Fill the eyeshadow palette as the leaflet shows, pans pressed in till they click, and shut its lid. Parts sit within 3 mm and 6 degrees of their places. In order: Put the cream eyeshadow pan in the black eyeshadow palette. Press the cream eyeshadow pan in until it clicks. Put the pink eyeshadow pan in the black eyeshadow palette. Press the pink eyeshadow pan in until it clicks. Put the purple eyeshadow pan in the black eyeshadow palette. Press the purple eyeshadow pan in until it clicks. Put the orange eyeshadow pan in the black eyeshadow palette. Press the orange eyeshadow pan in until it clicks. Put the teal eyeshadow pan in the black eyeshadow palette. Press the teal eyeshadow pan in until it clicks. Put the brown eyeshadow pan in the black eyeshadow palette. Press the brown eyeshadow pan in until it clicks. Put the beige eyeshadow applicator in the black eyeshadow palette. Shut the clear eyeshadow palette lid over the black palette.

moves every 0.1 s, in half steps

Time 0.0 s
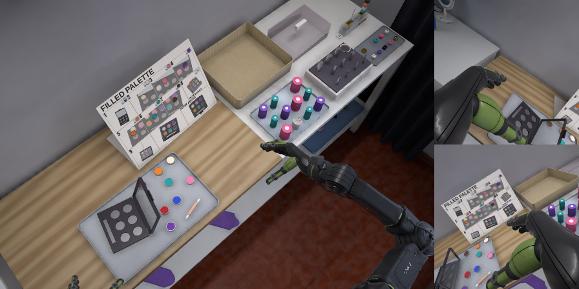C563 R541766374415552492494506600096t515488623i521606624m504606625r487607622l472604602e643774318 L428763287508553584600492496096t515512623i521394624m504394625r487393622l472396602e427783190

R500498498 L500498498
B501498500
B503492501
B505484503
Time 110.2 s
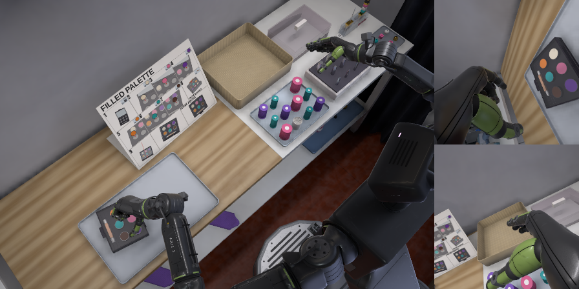C563 R587766473417552480481506598096t515488623i521606624m504606625r487607622l472604602e696774432 L433797336453577456569500428048t515496624i515410626m506456574r490460566l479461559e496762267

L510484496
hold
hold
hold
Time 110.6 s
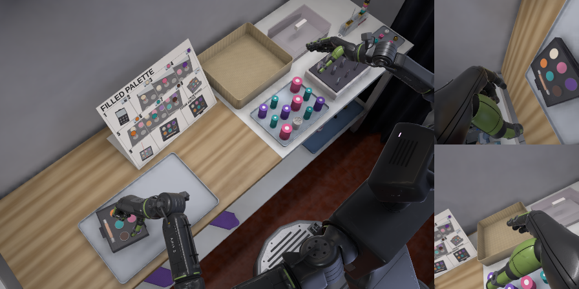C563 R587766473417552480481506598096t515488623i521606624m504606625r487607622l472604602e696774432 L434795336453577456569500428048t515496624i515410626m506456574r490460566l479461559e496761267

L502498498
hold
hold
hold
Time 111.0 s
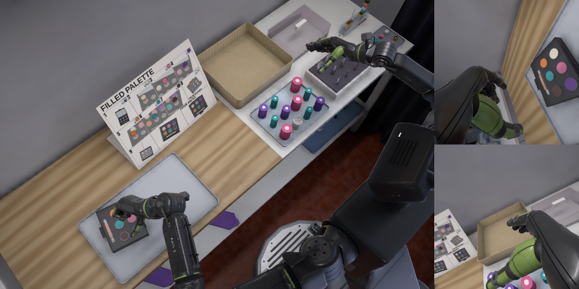C563 R587766473417552480481506598096t515488623i521606624m504606625r487607622l472604602e696774432 L434796336453577456569500428048t515496624i515410626m506456574r490460566l479461559e496761267

done
